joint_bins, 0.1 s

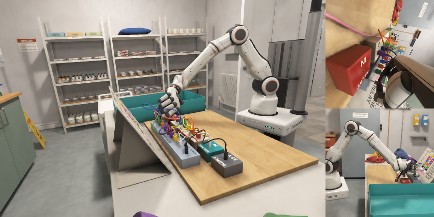R joints 32 28 104 76 63 141, 753 -200 92, 88 -19 -44, 21 98 -2, 0, tips 23 55 155, 26 80 157, 9 64 88, -15 61 79, -32 59 72. Torso joints 390. Base. Camera 1194 536 388, -53 -80 -29, -82 57 -6

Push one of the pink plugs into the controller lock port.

128 128 128 128 128 127 1 128 128 128 128 128 127 128 128 128 128 128 128 128 128 128 128 128 128 128
